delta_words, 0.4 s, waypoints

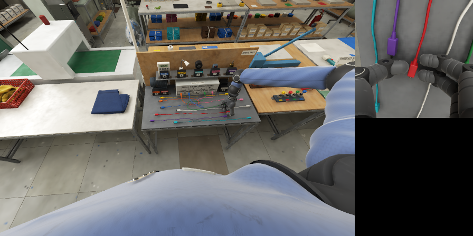R 433 868 588, 12 99 -8, -22 11 97, 16, tips 0 -21 158, 15 19 160, -15 18 160. Base. Camera 877, 0 85 52, 100 0 0

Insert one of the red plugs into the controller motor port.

R down 2 close 9t500505500i500495500m500495500 B500500500
